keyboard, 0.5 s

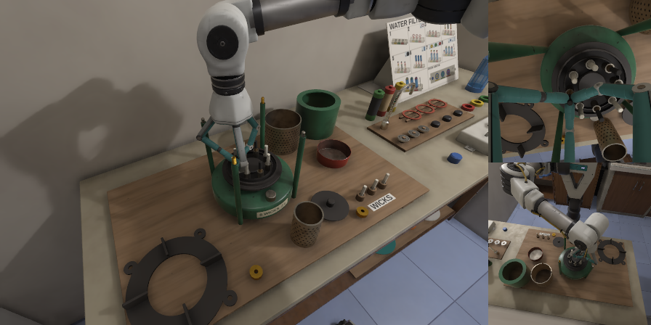R -36 404 408, 0 100 -1, 97 -1 -23, 3, tips 0 -8 167, 8 4 168, -6 4 167. Camera 1322, -3 69 72, 100 5 0

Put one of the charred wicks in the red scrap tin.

> r24 s1 x3 thumb 0 3 -2 index -4 -3 -3 middle 4 -1 -3
